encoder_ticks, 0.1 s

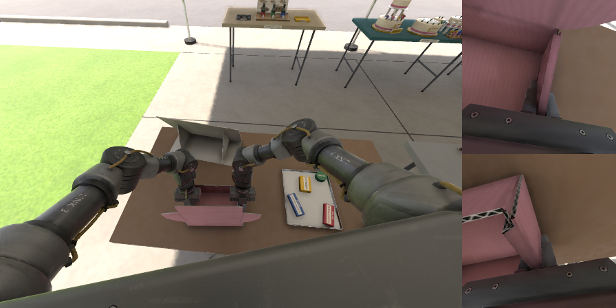R joints 64 7 -124 70 -53 12 -14, 369 -107 810, -41 8 -91, -18 -98 0, 11. L joints 63 0 -124 51 -63 15 -43, 411 133 804, -39 7 -92, 18 98 0, 9. Torso joints 929. Base. Head -10 54. Camera 120 -12 1616, 58 -10 -81, -17 -98 0
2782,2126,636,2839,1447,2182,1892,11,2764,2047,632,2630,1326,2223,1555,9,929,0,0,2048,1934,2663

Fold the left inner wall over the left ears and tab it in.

2769,2118,629,2811,1455,2189,1880,9,2762,2034,623,2604,1316,2251,1542,0,929,0,0,2048,1935,2663
